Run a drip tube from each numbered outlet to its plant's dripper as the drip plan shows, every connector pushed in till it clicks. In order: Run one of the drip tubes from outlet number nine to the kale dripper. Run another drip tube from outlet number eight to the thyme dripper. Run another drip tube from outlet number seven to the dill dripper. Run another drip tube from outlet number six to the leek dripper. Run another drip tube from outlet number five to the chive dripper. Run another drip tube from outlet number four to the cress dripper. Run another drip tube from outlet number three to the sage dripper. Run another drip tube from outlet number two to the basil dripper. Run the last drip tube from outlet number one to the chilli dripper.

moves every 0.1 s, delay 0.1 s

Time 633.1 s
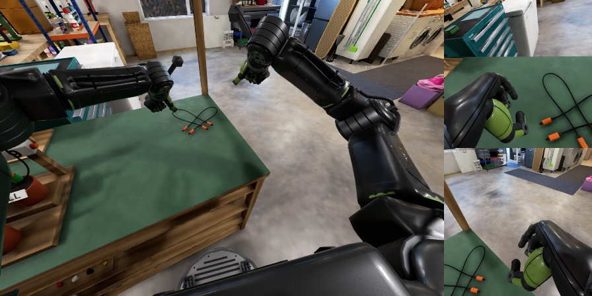C548 R521556380456580540566499575013t517527606i517567608m506543574r490540566l478539559e588555315 L448592384517595528585500448013t517473606i517433608m507456574r490460566l478461559e420536296

R527470488505502506500 L522537519495502503500
R527471489504502506500e522494487 L514542512497501502500
R525473490504502506500e520493487 L506542505499501501500
R514482492 L500526501
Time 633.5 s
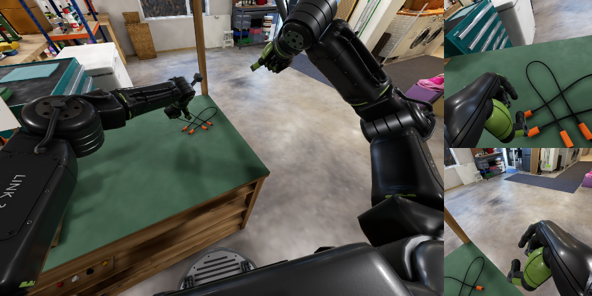C548 R531545376450573547568500573013t517527606i517567608m506543574r490540566l478539559e595553311 L456607391514597520584500445013t517473606i517433608m507456574r490460566l478461559e432546301

L499508499
hold
hold
hold
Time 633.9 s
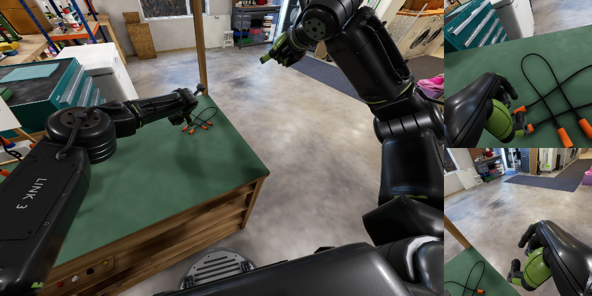C548 R535541374449571549569500572013t517527606i517567608m506543574r490540566l478539559e599552309 L457614391513597520583500445013t517473606i517433608m507456574r490460566l478461559e434551301

R500499499
L498498498
L496498498
R498499498
